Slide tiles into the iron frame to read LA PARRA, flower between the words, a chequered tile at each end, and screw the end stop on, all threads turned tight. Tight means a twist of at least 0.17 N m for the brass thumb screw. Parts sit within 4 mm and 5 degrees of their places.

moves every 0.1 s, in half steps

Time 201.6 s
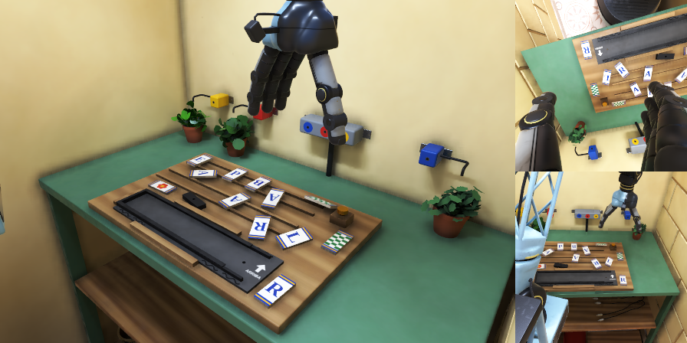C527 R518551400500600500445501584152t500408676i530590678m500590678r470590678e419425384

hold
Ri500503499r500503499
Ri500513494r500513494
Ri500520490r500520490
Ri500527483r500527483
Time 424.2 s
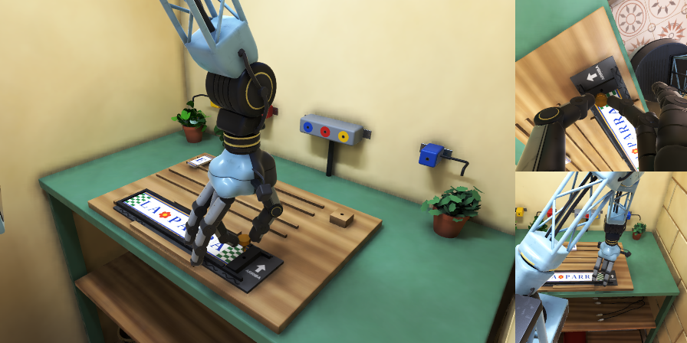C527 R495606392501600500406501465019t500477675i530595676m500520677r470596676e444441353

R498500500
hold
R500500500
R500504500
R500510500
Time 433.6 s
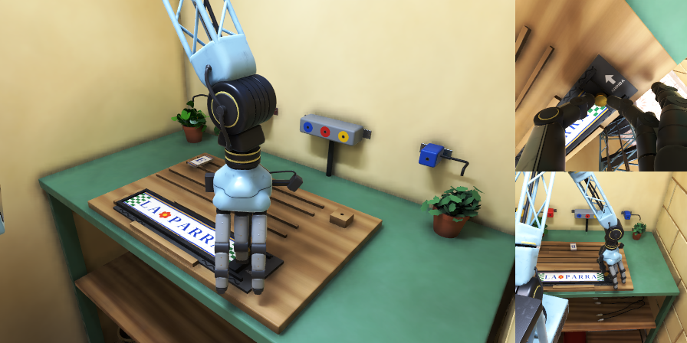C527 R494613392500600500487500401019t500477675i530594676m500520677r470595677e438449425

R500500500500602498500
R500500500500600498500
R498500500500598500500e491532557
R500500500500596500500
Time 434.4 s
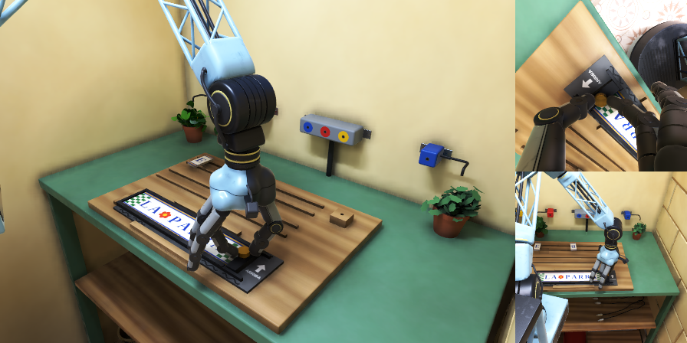C527 R494613392500600500400500495019t500477675i530594676m500520677r470595677e435461445

R500500500500592500500
R500500500500588500500t500506498m500490496
R500500500500576500500t500501500m500498500
R500500500500558500500t500499500m500501500
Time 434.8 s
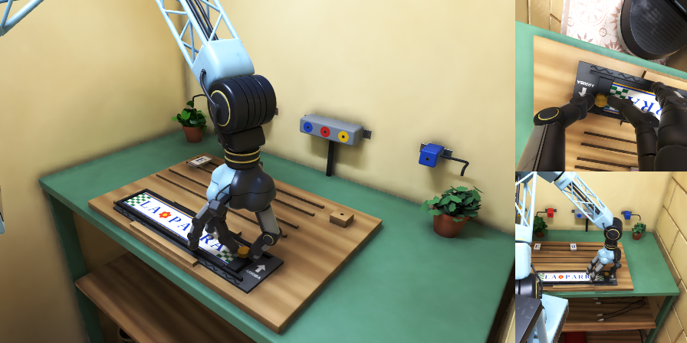C527 R494613392499600500414500551021t500477676i530594676m500521678r470595677e433467453

R500500500500530500500e495514515
Rt500499500m500501500
hold
R500500500t500497500m500503500
hold
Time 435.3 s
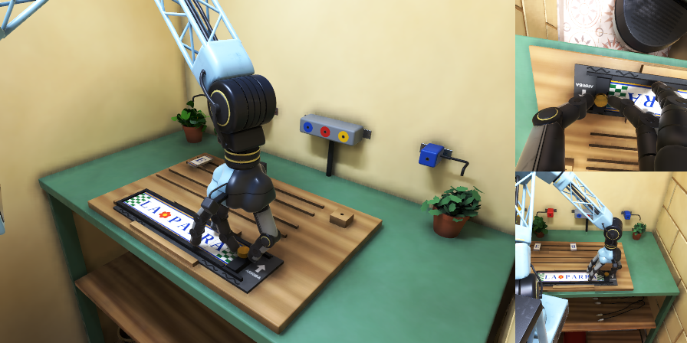C527 R494613392500600500418500558024t500475676i530594676m500522678r470595677e433469455

Ri500504498m500503500r500504498
R500500500500488500500i500515492r500516491
R500498500500466500500t500499500i500517491r500517490
R500498500500442500500i500516490m500501500r500516490
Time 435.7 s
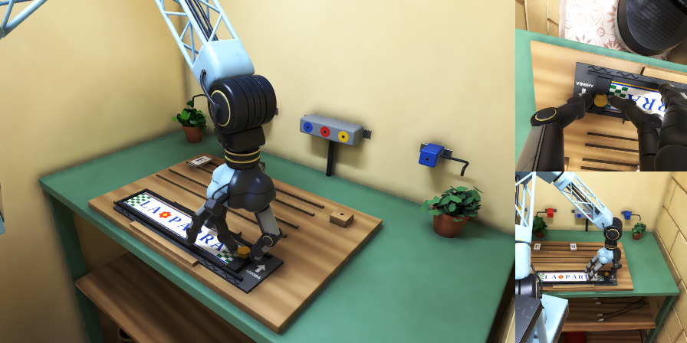C527 R494613392499600500413499549029t500473676i530607670m500525678r470607670e433468453

R500498500500422500500i500514490r500515489
R500500500500410500500i500512491r500512491e508470466
R500500498500406500500
R500500500500406500500i500505496r500503497
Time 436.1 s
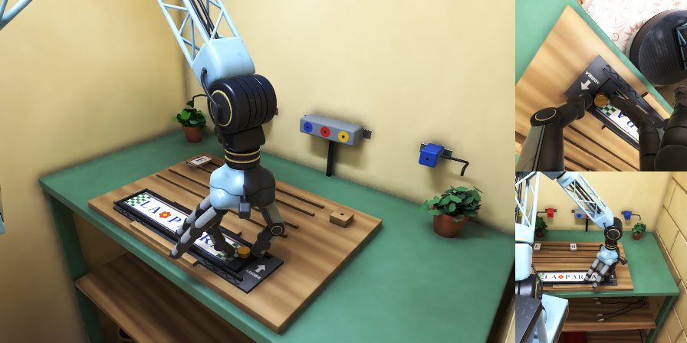C527 R494613392499600500400499491030t500472676i530622659m500526678r470623658e434462446

R500500500500406500500r500501499
R500498500500406500500r500502498
R500498500500404500500e508470456
R500500500500402500500
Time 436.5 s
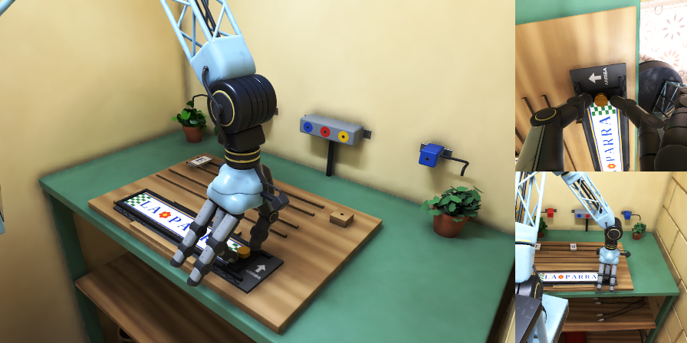C527 R494613392500600500429499430030t500472676i530624657m500526678r470623659e436455437

R500500500500400500500
R500500500500400500500
R500498500502398500500
R498498500502398500500
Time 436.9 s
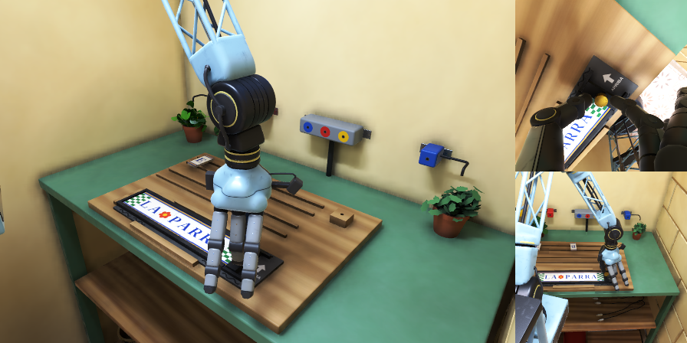C527 R494613392500600500493500400030t500472676i530624657m500526678r470623659e438449426

R500498498500398500500e509478449
R500500500500396500500
R500500500500394500500
R500500498500392500500
